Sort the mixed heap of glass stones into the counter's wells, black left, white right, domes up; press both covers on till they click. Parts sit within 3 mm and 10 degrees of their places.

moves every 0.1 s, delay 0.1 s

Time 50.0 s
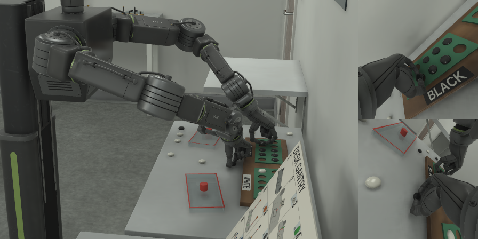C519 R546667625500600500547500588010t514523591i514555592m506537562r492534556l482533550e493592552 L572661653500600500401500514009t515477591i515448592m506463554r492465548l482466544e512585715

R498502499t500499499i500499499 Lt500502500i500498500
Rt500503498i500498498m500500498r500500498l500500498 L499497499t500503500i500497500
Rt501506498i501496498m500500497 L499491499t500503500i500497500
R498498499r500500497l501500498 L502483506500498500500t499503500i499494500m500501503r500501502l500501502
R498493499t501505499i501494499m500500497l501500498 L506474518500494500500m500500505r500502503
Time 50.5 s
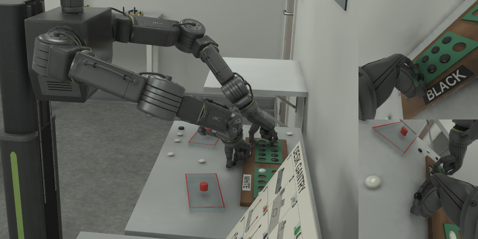C519 R546667625500600500547500588009t514524589i515553590m506537561r492534554l482533549e493592552 L572661653500600500401500514014t515480591i515445592m506463555r492465548l482466545e512586714

R499486499r500500498 L512475532500490500500m500500505r500501505l500501503
R500480500500501500500t501506498i501493498m500500497r500500498l500500498 L516482543500488500500m500500504l501501502
R512477501500505500500 L518492550500487500500l501501502e492494517
R531477502500511500500m500500497r500500498l500500498 L519498552500487500500m500500502r500500502l500500501e492496515
R548479503500517500500 L520502553500488500500l500500501e494498511
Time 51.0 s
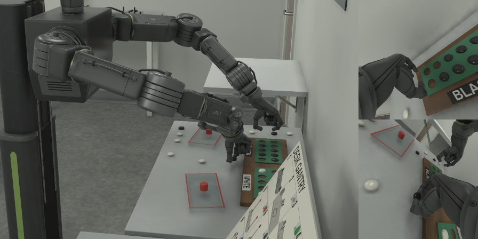C519 R547662625500600500548500588008t515524590i515553592m506537556r492534551l483533546e494588551 L577653666500600500400500501017t514482591i514440592m506463561r492466553l482467548e509582721

R557483504500520500500m500500498r500500498l500500498 L520507553500488500500l500500501
R549488503500520500500 L517511547500488500500r500500501l500500501
R531495502500518499500 L513513537500489500500
R514501500500513499500m500501499r499501499l500501499 L508512523501492499500
R504504499500508499500 L503509511
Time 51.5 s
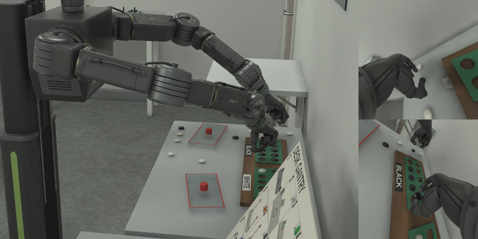C519 R567656626499600500569501572008t515524591i515553592m506537554r492534549l482533544e498587562 L586657687499600499402499483018t514482591i514440592m506463562r492466555l482467550e507583726

R500504499 L500506503
R499502499500501499500
Rr500501499l500501499
L499499499500500500500
hold
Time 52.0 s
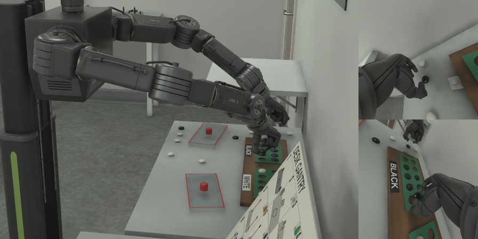C519 R568657626500600500574500567009t515524591i515553592m506538553r491535548l482535543e499587564 L587660690500600500402500479018t514482591i514440592m506463562r492466555l482467550e507585725

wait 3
R498503499 L498510498
R498507498 L498521497t500497500i500503500
R498510498 L498524497t501495500i501505500
R498510499t500505498i500495498r500501500 L499519499i501505500
R498509500t500502499i500498499 L499511499i501505500
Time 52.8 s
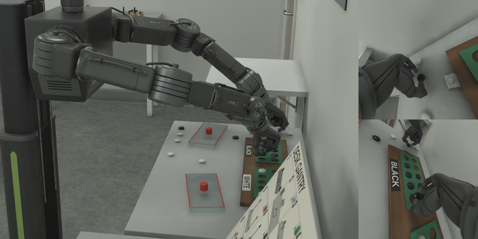C519 R568659625500600500574500567009t515524591i515553592m506538553r491535547l482535542e498588564 L587665689500600500402500479014t514479591i514442592m506463562r492466555l482467550e507588723

R498506500t500499500i500501500r500499500 Lt500498499i500505500
Rt500498500r500499500 Lt500501500i499500500
Rt500497500i500502500 Lt500500499i500501499m500500499r500500499
R500495500t500497500i500503500e501495501 Lt501497499i501503499m500500497r500500498l501499498
R497488500t499496500i499506500m500499503r500500502l500499502 L498502500t501496499i501505499r500500497
